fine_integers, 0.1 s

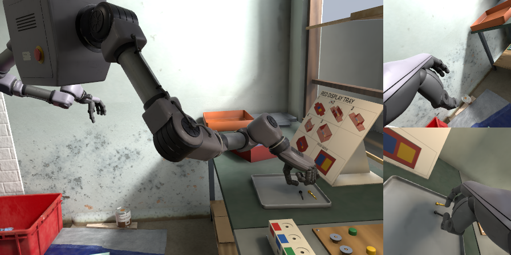R 383 -608 36, 2 -5 -100, 35 -93 5, 5, tips 16 32 108, 22 60 110, 5 43 74, -11 40 66, -27 37 59. L 350 411 170, 22 9 -97, -91 -34 -24, 70, tips 15 -4 124, 24 -89 125, 5 -89 125, -15 -90 122, -37 -90 109. Base. Camera -450 -878 450, 74 62 -25, 63 -77 -5
38269,-60763,3623,30418,5523,202,507,1551,3185,10825,2209,6047,10960,500,4339,7375,-1132,4025,6612,-2698,3729,5918,34984,41105,17035,-24166,16667,-2026,7010,1502,-401,12419,2434,-8904,12546,500,-8917,12515,-1462,-8986,12184,-3704,-8975,10883,0,0,0

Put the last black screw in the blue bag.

38309,-60791,3083,30400,5593,193,514,1547,3193,10824,2238,6039,10961,500,4345,7310,-1134,4024,6622,-2729,3735,5865,34984,41071,17022,-24166,16653,-2017,7015,1518,-455,12420,2471,-8881,12539,500,-8921,12484,-1471,-9003,12184,-3717,-8973,10898,-12,-13,2
